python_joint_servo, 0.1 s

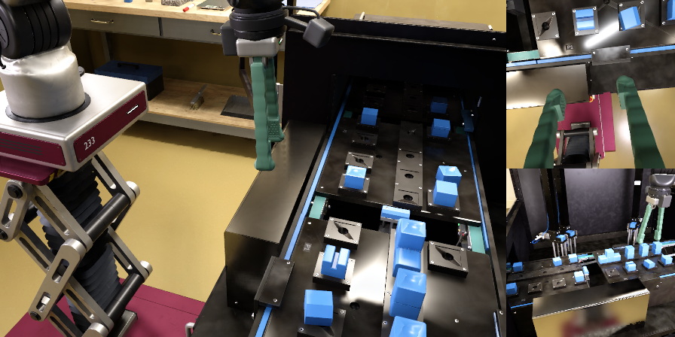R joints 17 29 -2 94 5 51 -27, 573 -159 400, 10 2 -100, 10 -100 -1, 62. Torso joints 331. Camera 713 -659 706, -26 79 -55, 95 31 0
arm.servo_j([0.288, 0.503, -0.037, 1.649, 0.091, 0.892, -0.471])
arm.gripper.move(0.062)
torso.move(0.331)

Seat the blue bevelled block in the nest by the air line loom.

arm.servo_j([0.355, 0.591, -0.004, 1.607, 0.114, 0.800, -0.574])
